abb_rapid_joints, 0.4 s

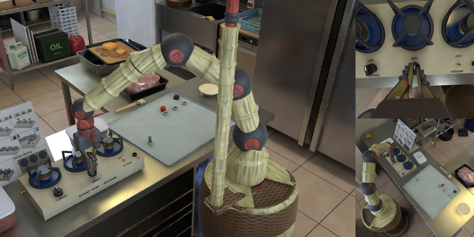R joints -54 19 29 82 0 49 46, 395 500 997, 0 0 -100, 13 -99 0, 9. Torso joints 254. Camera -733 832 1960, 70 -46 -54, -55 -84 1
MoveAbsJ [-53.9,19.2,29.3,81.7,-0.1,49.1,46.2], vmax, fine, tool0;
g_MoveTo 8.9;
Set_torso [254.3];

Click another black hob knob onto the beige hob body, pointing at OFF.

MoveAbsJ [-53.9,20.2,29.8,81.4,-0.1,48.2,46.2], vmax, fine, tool0;
g_MoveTo 0.1;
